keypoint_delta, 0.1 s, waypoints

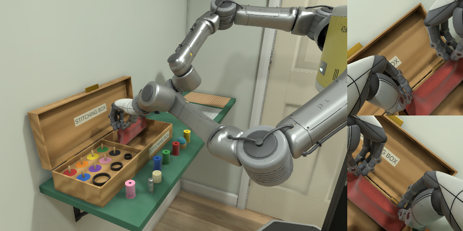R -111 393 936, -34 94 8, -91 -35 21, 0, tips 18 47 132, 25 61 135, 6 64 135, -12 57 131. L -169 393 816, -28 94 21, 75 35 -56, 0, tips 18 -48 132, 24 -62 135, 7 -60 134, -11 -58 132. Base. Camera 498, 1 39 92, 100 -3 0

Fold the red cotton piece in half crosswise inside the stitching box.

R510512496499499500499498500t500509497i499492497m501496498r500501500 L510511494499499503499499503t500491496i499508497m500502499r500500500
